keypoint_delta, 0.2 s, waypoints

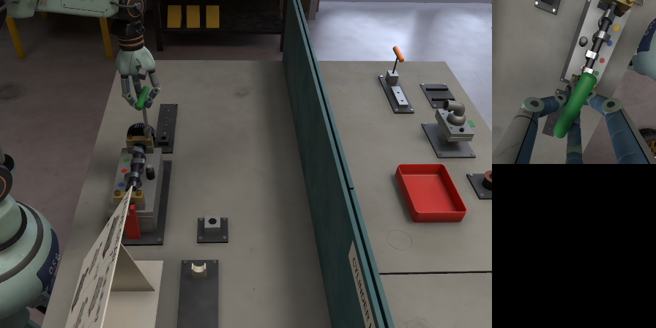R -245 725 1006, 7 99 -14, -99 9 13, 4, tips 0 -12 147, 9 6 146, -5 4 146. Base. Camera 977, 2 68 73, 100 -3 0

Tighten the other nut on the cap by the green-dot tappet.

R512502502473501488489500505t501515492i488487490m503495497 B500500500
